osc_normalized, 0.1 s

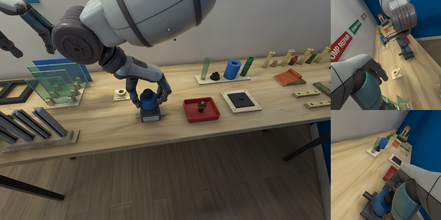R 579 85 938, 0 0 -100, 32 -95 0, 51, tips 7 21 152, 33 92 155, 6 92 155. L 614 417 1085, 0 0 -100, -42 91 1, 64, tips 21 -16 153, 30 -100 155, 5 -100 155. Camera 245 5 1267, 65 4 -75, 7 -100 0

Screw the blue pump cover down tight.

[0.000, 0.000, 0.000, 0.000, 0.000, 0.000, -0.03, 0.038, -0.013, 0.000, -0.007, 0.027, -0.006, 0.000, 0.027, -0.006, 0.000, 0.000, 0.000, 0.000, 0.000, 0.000, -0.07, 0.000, 0.000, 0.000, 0.000, 0.000, 0.000, 0.000, 0.000, 0.000]
